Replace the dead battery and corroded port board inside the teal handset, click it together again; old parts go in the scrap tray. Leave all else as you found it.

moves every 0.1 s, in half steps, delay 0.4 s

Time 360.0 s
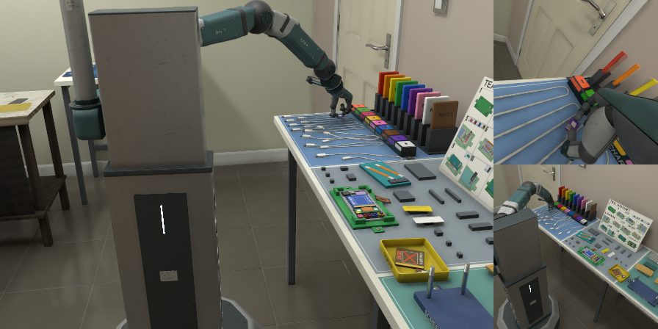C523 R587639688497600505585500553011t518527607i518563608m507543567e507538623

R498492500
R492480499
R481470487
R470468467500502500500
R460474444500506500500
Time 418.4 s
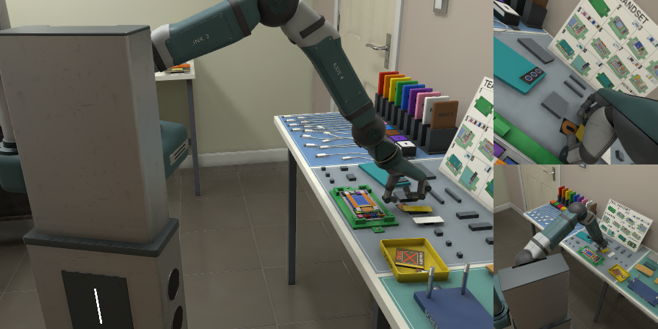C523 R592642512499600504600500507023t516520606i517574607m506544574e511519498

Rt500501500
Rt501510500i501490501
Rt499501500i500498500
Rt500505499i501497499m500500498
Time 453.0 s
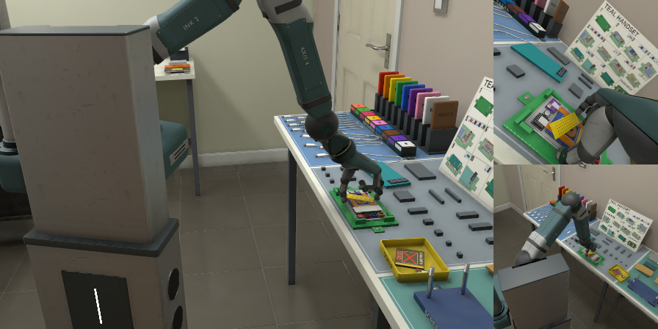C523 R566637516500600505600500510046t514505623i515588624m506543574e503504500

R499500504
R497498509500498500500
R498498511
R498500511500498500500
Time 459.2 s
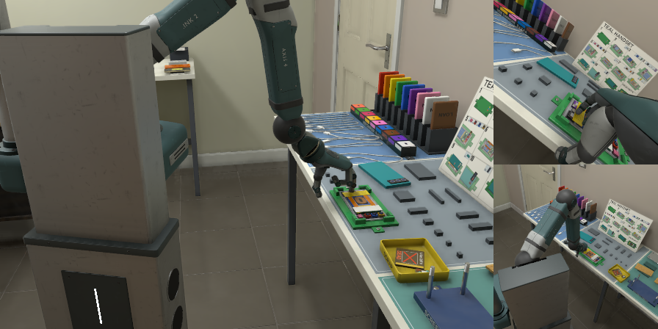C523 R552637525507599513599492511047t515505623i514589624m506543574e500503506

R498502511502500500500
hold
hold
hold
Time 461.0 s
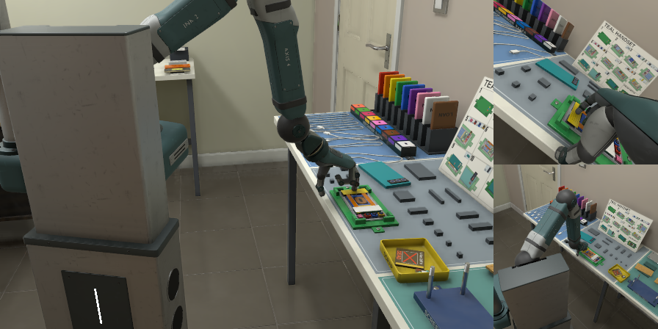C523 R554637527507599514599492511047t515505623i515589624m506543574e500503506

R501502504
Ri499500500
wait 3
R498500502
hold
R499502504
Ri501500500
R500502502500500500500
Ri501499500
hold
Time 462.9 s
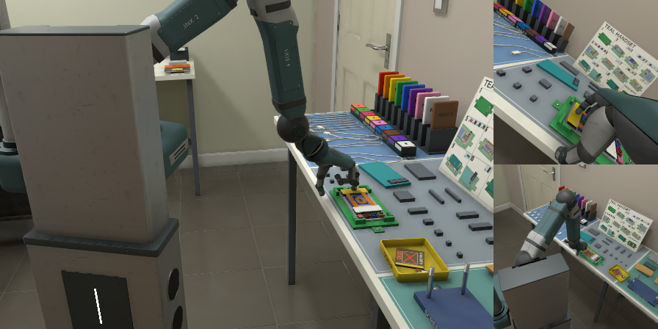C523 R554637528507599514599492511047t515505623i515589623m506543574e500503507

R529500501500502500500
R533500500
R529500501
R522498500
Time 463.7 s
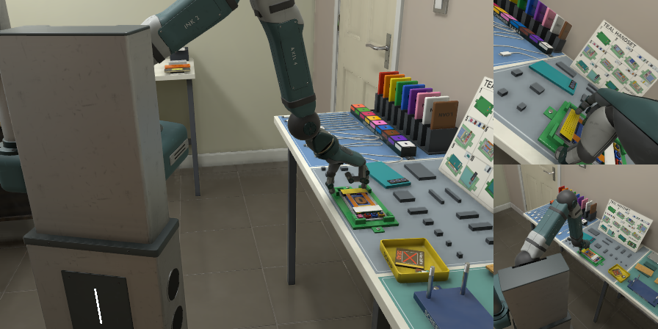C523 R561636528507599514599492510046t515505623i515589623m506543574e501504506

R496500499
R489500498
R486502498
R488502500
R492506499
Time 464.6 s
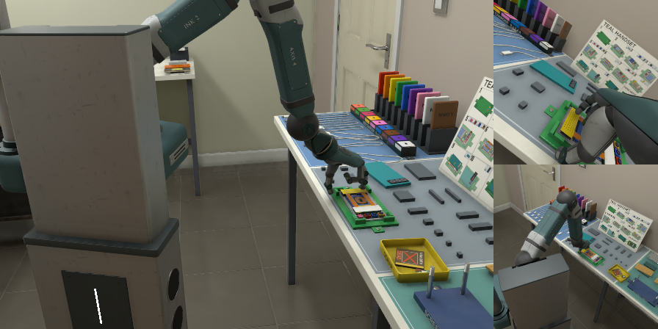C523 R559637528506599514599492510046t515505623i515589623m506543574e501504506

R500500498
R500496498
R502494500
R506494501
R510496500
R512500500
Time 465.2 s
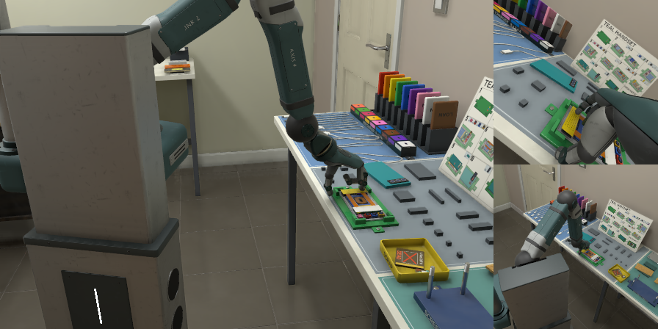C523 R559637527507599514599492510046t515505623i515589623m506543574e501504506

R512500500
R508500501500500500500
hold
hold
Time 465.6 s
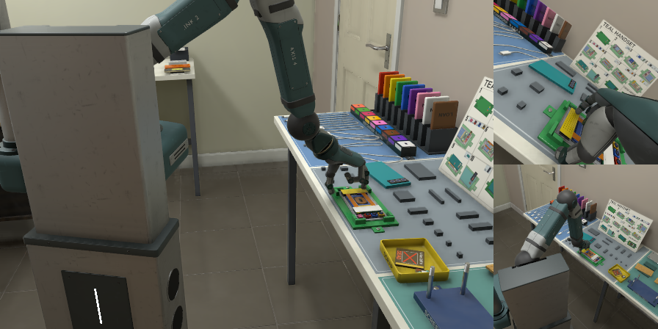C523 R560636527507599514599492510047t515505623i515589623m506543574e501504506

hold
R500502500
hold
R500504500
hold
R502504500t499500500
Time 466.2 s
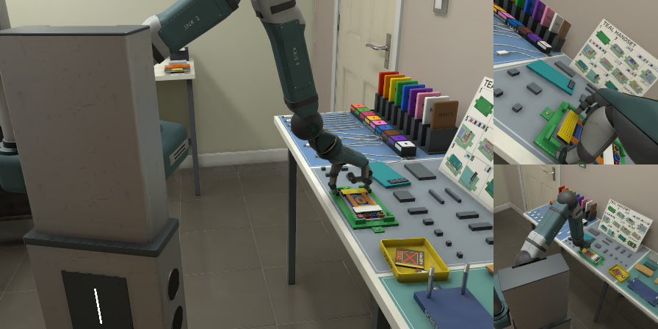C523 R562636527507599514599492510047t515505623i515589623m506543574e501504506

R502504500
Rt498500500
hold
Rt498500500
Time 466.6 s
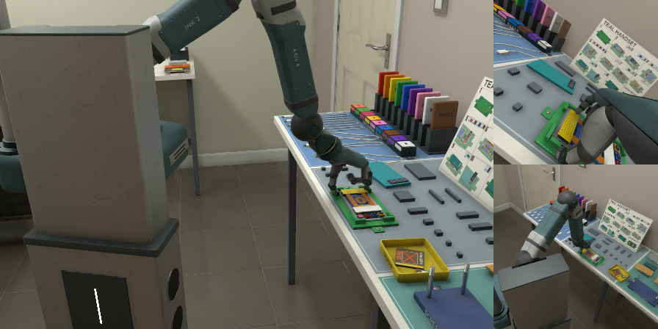C523 R562637527507599514599492510047t515505623i515589623m506543574e502505506

Rt500501500
Rt501500500
Rt501500500
hold
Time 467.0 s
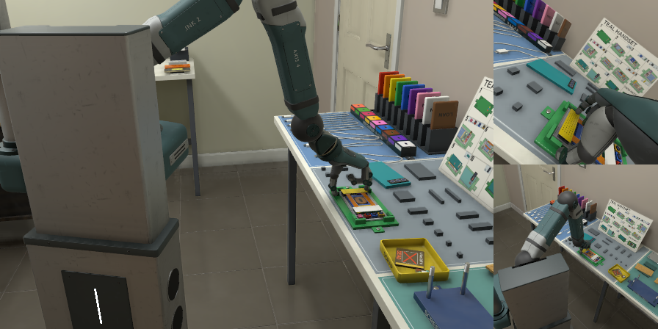C523 R562638527507599514599492510047t514504623i515589623m506543574e502505506

R500498500
R500496500
R500494500
R498494500
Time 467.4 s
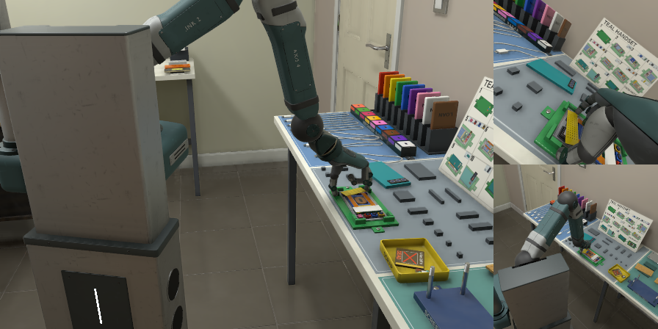C523 R562638527507599514599492510047t514505623i515589623m506543574e502505506

R494496501
R488498500
R484500499
R484502499
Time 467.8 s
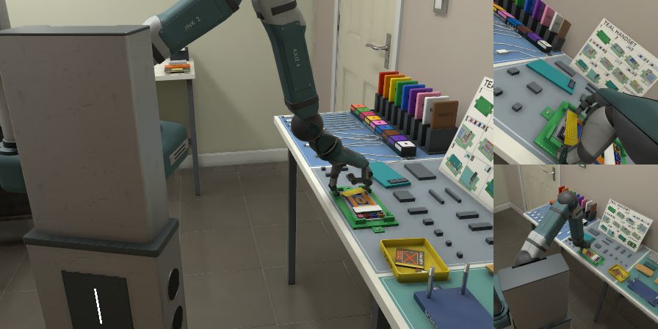C523 R562637527507599514599492510047t514505623i515589623m506543574e502505506

R490506500
R498506500
R502506498
R503502495
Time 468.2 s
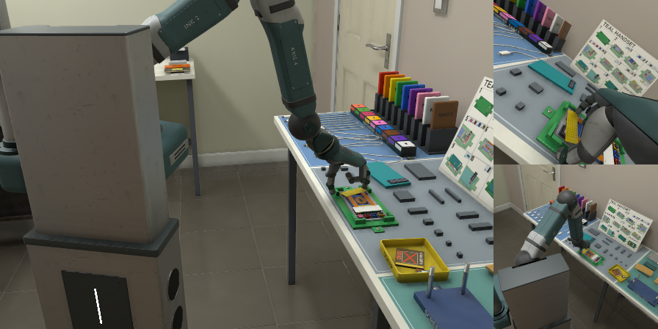C523 R560636527507599514599492510047t514505623i515589623m506543574e501504506

R503500493498500500500
R505500493
R505500493498500500500
R503502491
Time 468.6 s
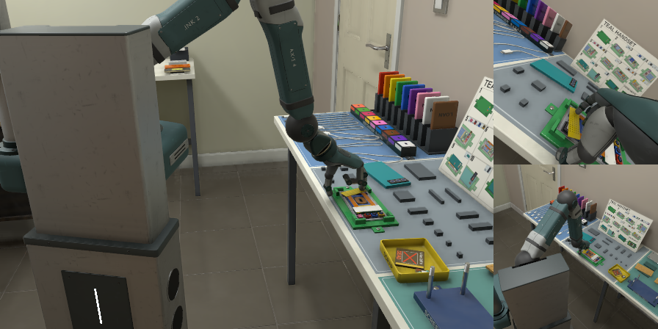C523 R559637527507599514599492510047t514505623i515589623m506543574e501504506

R503502491
R503500493498500500500i499499500
R501496496
R502492498
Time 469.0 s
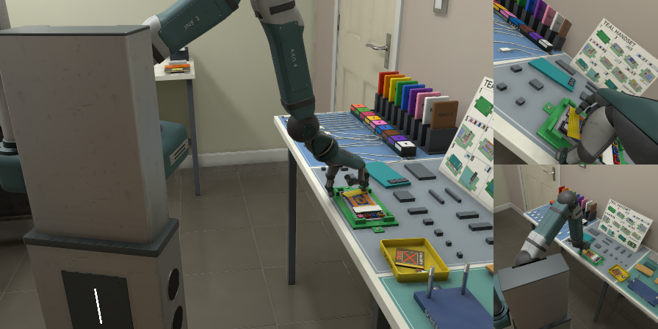C523 R560637526507599513599492510047t514505623i515589623m506543574e501504505

R510492500
R521496504
R525500506
R525500504
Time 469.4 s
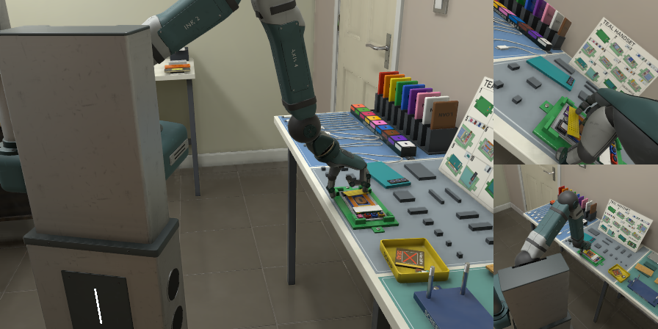C523 R560637524507599512599492510047t514505623i515589623m506543574e502504505

R514498502
hold
hold
hold
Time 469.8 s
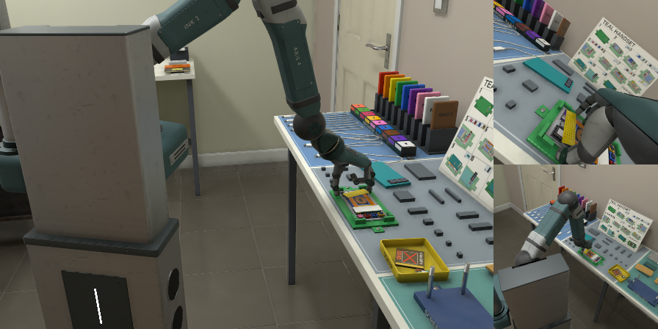C523 R564636525506599512599492510046t514504623i515589623m506543574e502504505

R498502502502502500500
R497504507
R497506507
R498506502500500500500
R498506500
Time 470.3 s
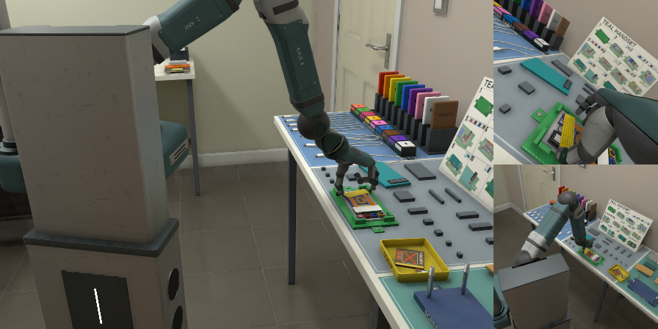C523 R566636525507599512599492510046t514504623i515589623m506543574e502505505

R498506500
R498504498
R495502497t499500500
R495502493
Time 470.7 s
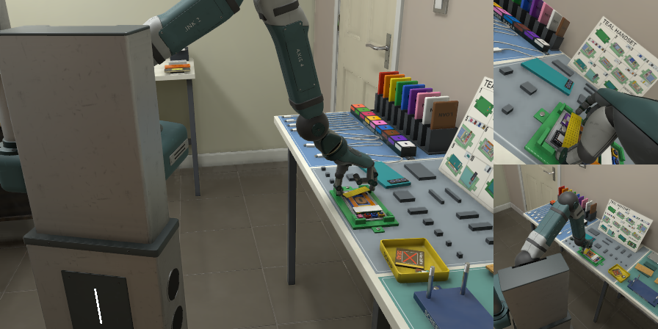C523 R565637526507599513599492510046t514504623i515589623m506543574e502506505

R497500492498500500500t501500500
R499500492t501500500
R501500492
R499500492498500498500
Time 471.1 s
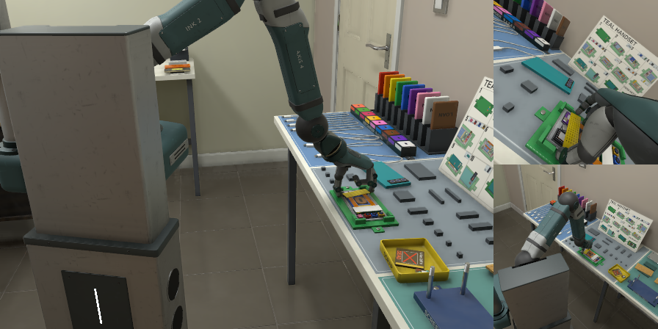C523 R565638526507599513599492510046t514505623i515589623m506543574e503506505

R499500492
R499500492
R499500492
Rt499500500
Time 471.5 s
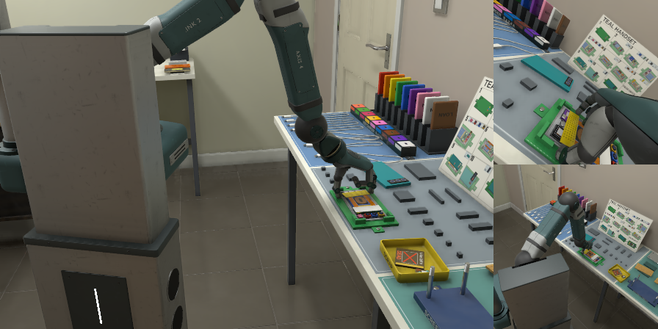C523 R564638524506599512599492510046t514504623i515589623m506543574e503506504

hold
Rt500501500
Rt501500500
Rt499500500
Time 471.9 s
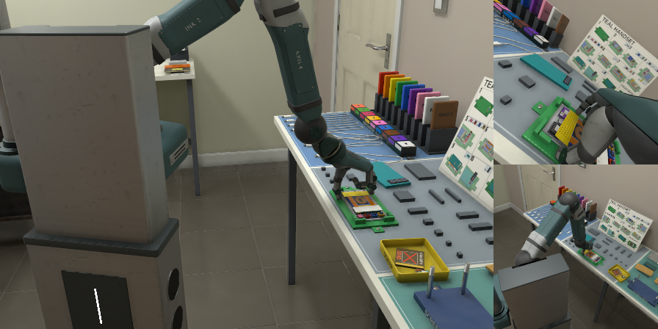C523 R564638523507599511599492510046t515504623i515589623m506543574e503506504

Rt500499500
R498500502
R499500504t499500500
R499498504
R502494502500500502500t501500500
R504490501t501500500
R506488499501502504500
R504490497499502506500
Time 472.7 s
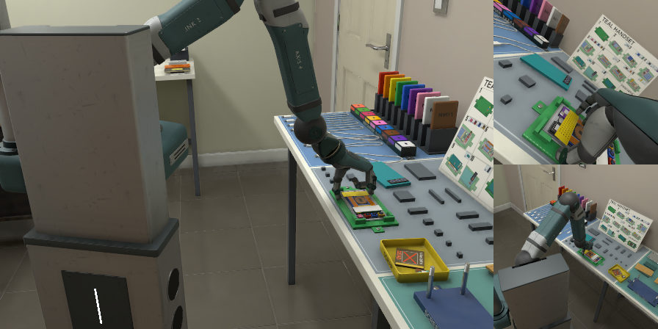C523 R564638523507599511599492510047t514504623i515589623m506543574e503506504

R504490497499502508500
R504492497499502506500
R504492497499502506500
R502494498499502506500
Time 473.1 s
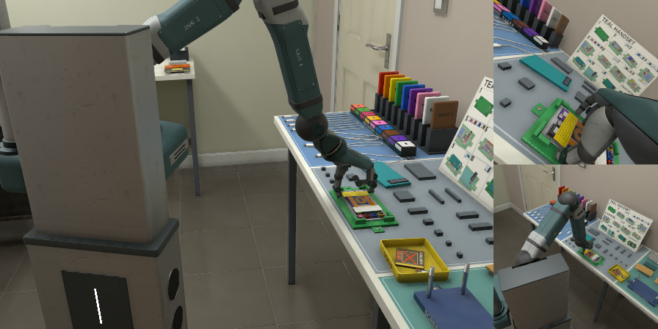C523 R564636523506599511599493509047t514504623i515589623m506543574e502504504

hold
R500498500
hold
hold
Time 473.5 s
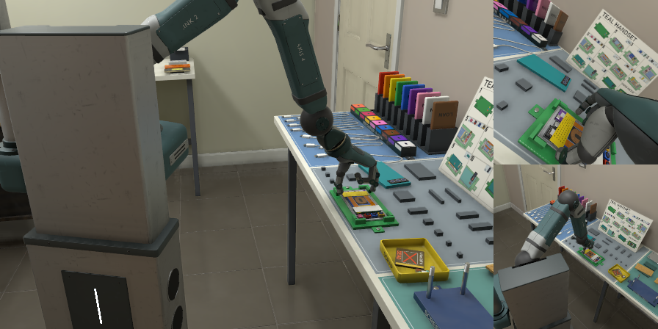C523 R565635522501599511600498508047t514504623i515589623m506543574e501503503

Ri501501500
Rt501498501i501503501
Rt501493502i500508502
Rt501489501i500510501
Rt500488500i500513499
Rt500490499
hold
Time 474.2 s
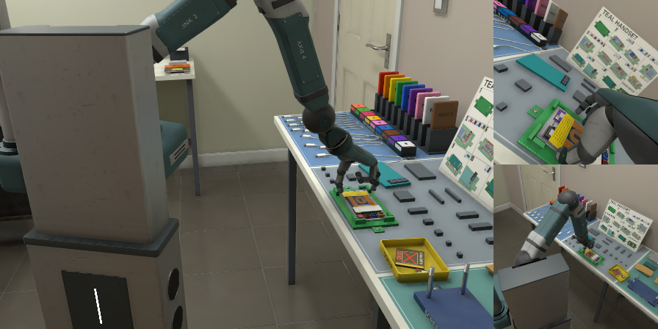C523 R565634522499599511600500508049t515503623i515591624m506543574e501502503

hold
hold
hold
hold
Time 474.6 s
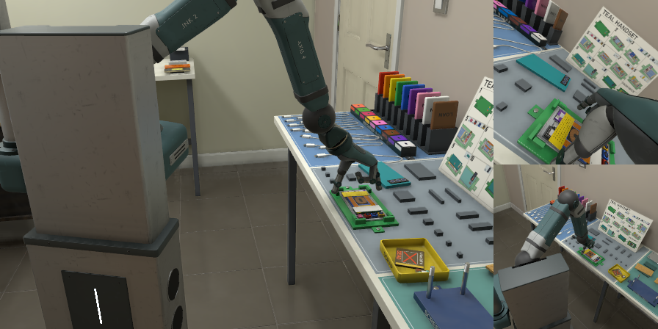C523 R565634522499599511600500508070t515489623i515605624m506543574e501502503

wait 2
Rt500510501i500489502
Rt500511501
Rt500510501
Rt500505500i500494500
Ri500497500
Rt500511501i500490501m500500499
Rt500505500i500497500m500500501
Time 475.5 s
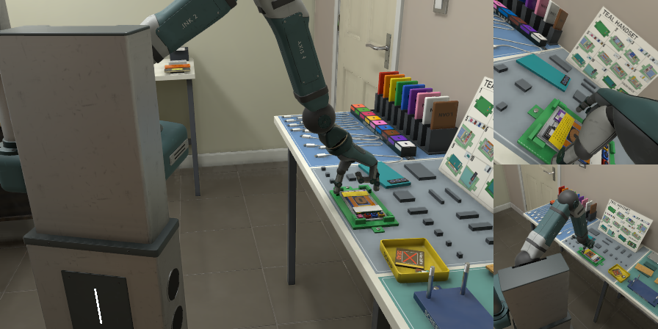C523 R565634522499599511600500508057t515497624i515596625m506543574e501502503

Rt500510500i500491500m500500498
Rt500496499i500504499m500500501
hold
hold
hold
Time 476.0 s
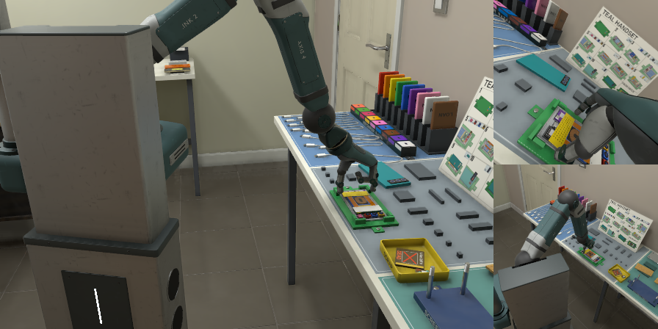C523 R565634522499599511600500508044t515506625i515587626m506543573e501502503

hold
R500504500502502500500
R498508500504504499500
R498510500504504497500
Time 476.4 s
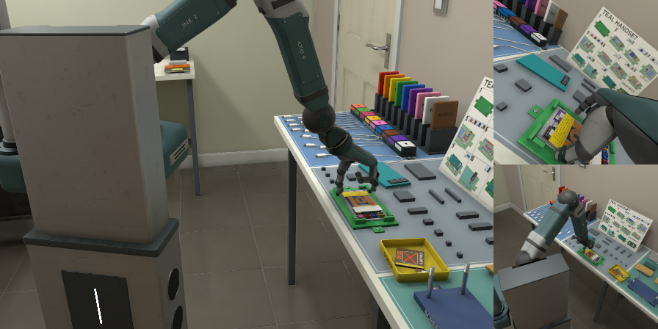C523 R565634522499599511600500508049t516503624i515590625m506543574e501502503

R500510500
R500512498
R500510500
R500506500
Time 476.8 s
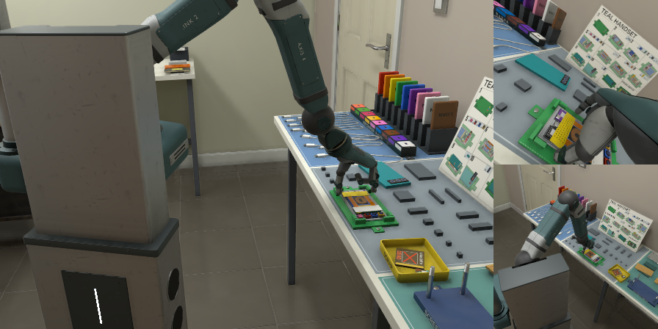C523 R565635522500599512600500506050t515502624i515591625m506543574e501503503

hold
hold
Rt500506500i500495500
Rt500506501m500500499
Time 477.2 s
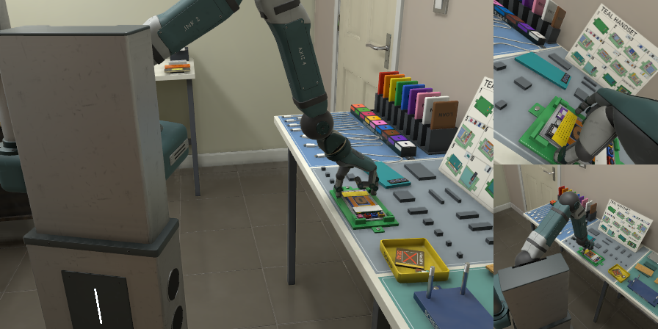C523 R565637522500599512600499505050t515502624i515591625m506543574e502505503

Rt500505500i500495500m499500500
Rt500505500i500496500m500500499
Rt500506500i500494500m500500497
hold
Rm500500497
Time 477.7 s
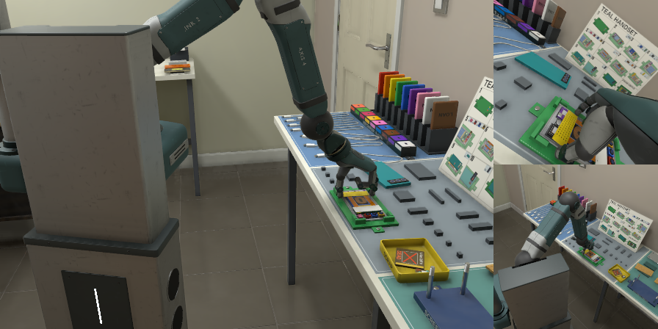C523 R565638522501599512600499505043t516507624i515587625m506543574e502505503

R500498500t499503500i500497500m500500497
R500496500i500498500m500500498
R500494500t500502500m501500500
R500494500m500500502
Ri500499500
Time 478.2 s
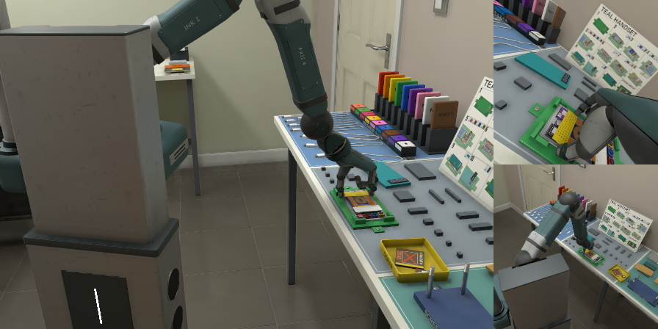C523 R565637522501599512600499505041t516509624i515585625m506544571e502505503

Rt500501500
Rm500500501
Rm500500501
Rm500500502
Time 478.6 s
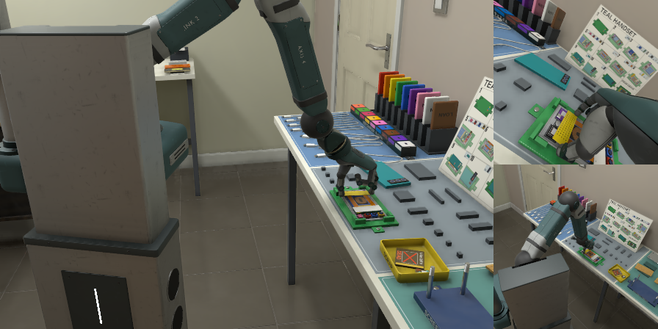C523 R565636522501599512600499505040t515509624i515585625m507544570e502504503

R499496504
R499494508500498498500
R498494513499494496500
R498498514497494496500
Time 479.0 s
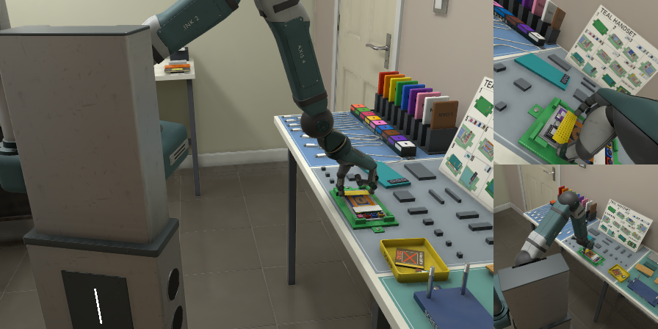C523 R565636522501599512600499505040t515509624i515585625m506544572e502504503

R498500514498494498500
R500502514498494498500
Ri500499500
R499500504
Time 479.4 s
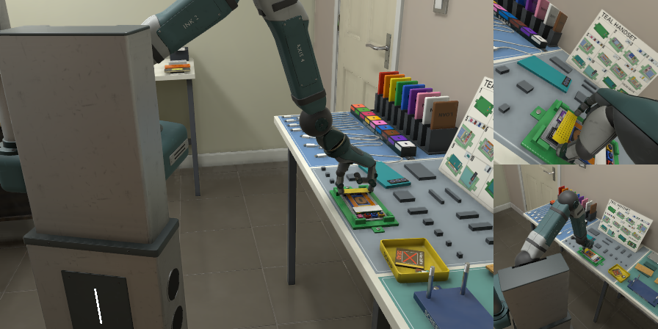C523 R565635524502599512600497508040t515509624i515585625m506544573e501504504

hold
hold
R500502500
R500504500
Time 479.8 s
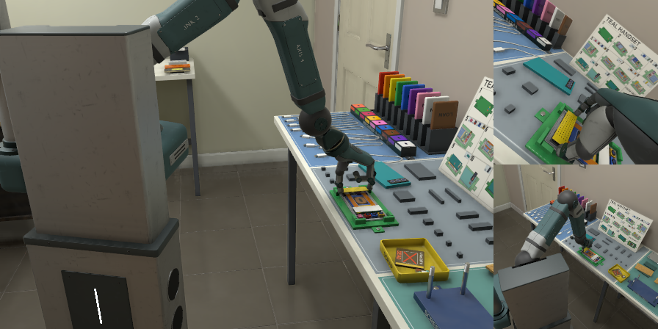C523 R565636526503599511599496511041t515509624i515585625m506544573e501504505

R500506502
R500506502t500501500
Rt500501500i500499500
Rt500499500i500501500
Rt500496500i500503500
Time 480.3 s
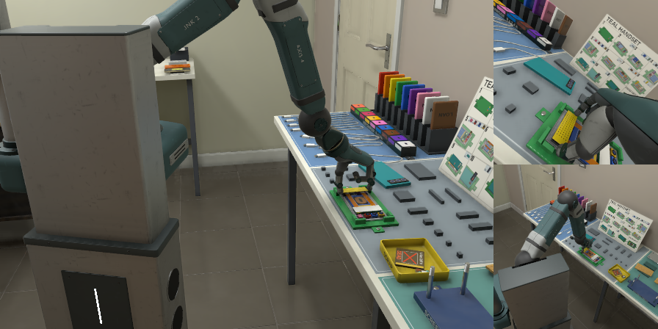C523 R565636526502599511599496511041t515509624i515585625m506544573e501504505

Rt500494500i500506500
Rt500496500
Rt500497500i500503500m500500501
hold
hold
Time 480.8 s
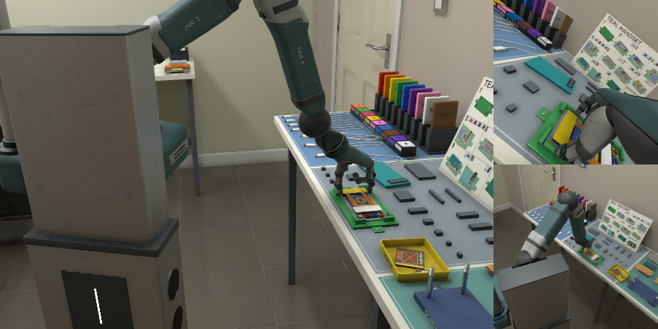C523 R565637526502599511599496511043t515507624i515587625m506544573e502505505

R500494500
R500486500
R500484500
R500486500
R500492500
hold
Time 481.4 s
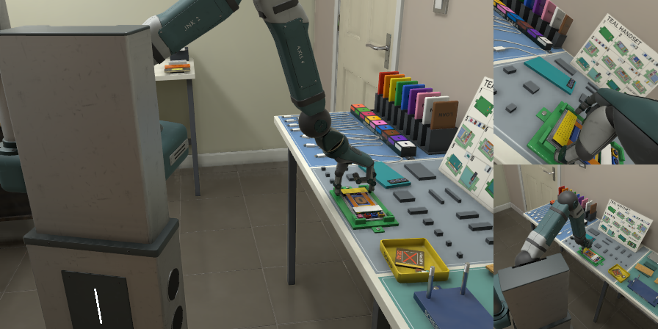C523 R565636526502599511599496511049t515503624i515591625m506544574e502504505

hold
hold
R499502504498498502500t500512500i500487500
R499504506
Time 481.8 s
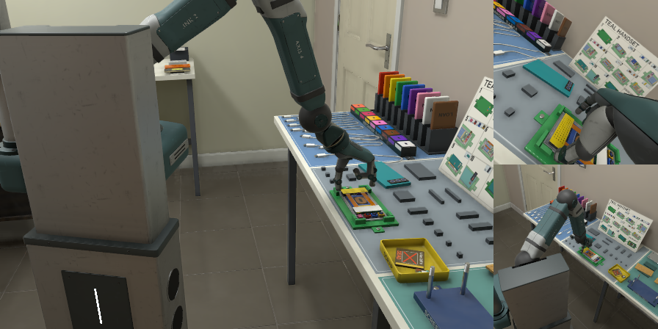C523 R565634526503599511599496511049t515503624i515591625m506544574e500502505

R501504508499496504500t500511500i500487500
R501504508497496505500t500510500i500495500
R501502506498498502500t500502500i500495500
R500502502t500502500
R500508500t500503500
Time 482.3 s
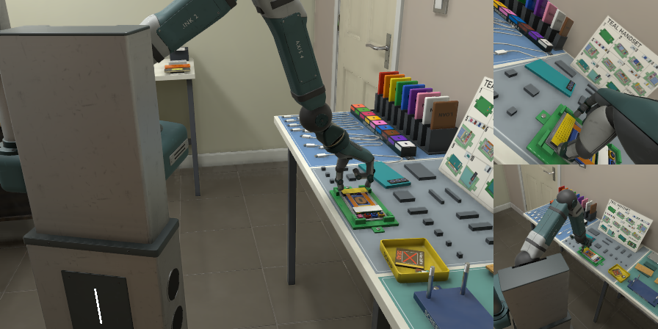C523 R564634527501599510599498512034t515512625i515580625m506544574e500503505

R500514500t501505499i501495499
R500518500t500503500i500499500
R498520500t501506499i501495500m500500499
R498526500t501508499i501492499m500500497
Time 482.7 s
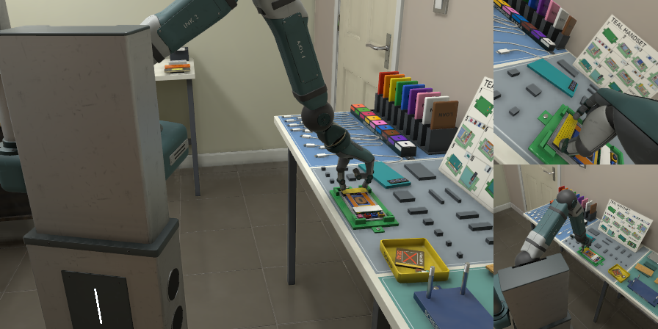C523 R565635528499600509599499514027t515517625i515575625m506544574e500503506

R498532500t501510499i501491499
R498534500t501509499m500500497
Ri500498500m500500497
Rt501506500i500501501m500500497
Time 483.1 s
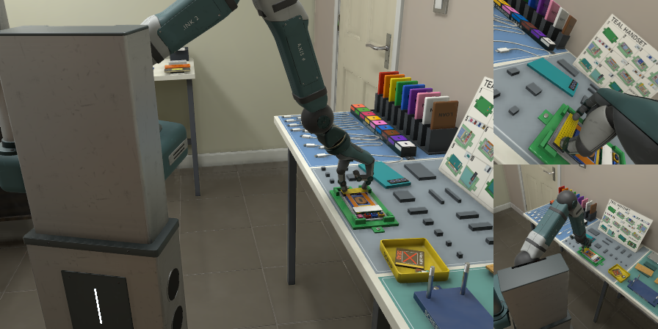C523 R565636528500600510599498514023t515520624i515572625m506544573e501504506

Rt500505500i499503501m500500497
R498530500t500503500i499505501
R498520500i499506501m500501500
R500508498t500502500m500500502
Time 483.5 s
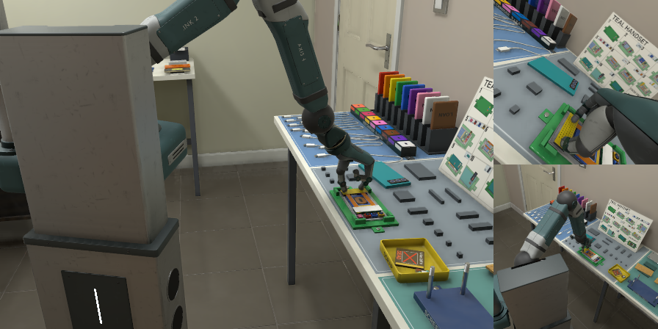C523 R565636528499600509599500513019t515520624i516565624m506544569e502505506

R499496496501500496500m500500503
R501484494501502496500t500500501i499505501m500500503
R499478492503502495500m500500503
R499480492503504495500t500498500i500503500m500499504
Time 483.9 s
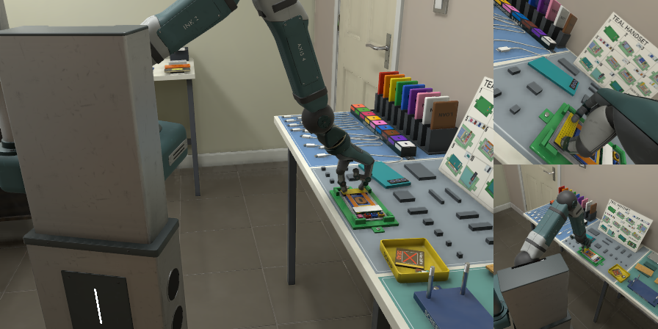C523 R564636528499600509599500514019t515521624i516566624m506544568e501505506

R499490496501502496500t500499500i500502500
R500498498m500500502
Rm500501501
hold
